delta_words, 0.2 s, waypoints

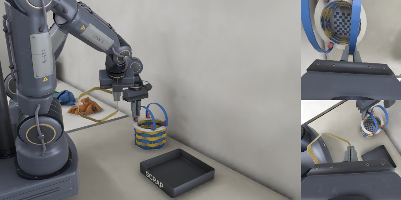R -123 284 922, -10 83 54, 98 0 19, 0. L -71 440 1163, 0 100 0, -79 0 -62, 12. Base. Camera 576, 0 31 95, 100 1 0

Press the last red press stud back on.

R right 0 close 1 L down 2 tipaway 0 close 3 B500500500
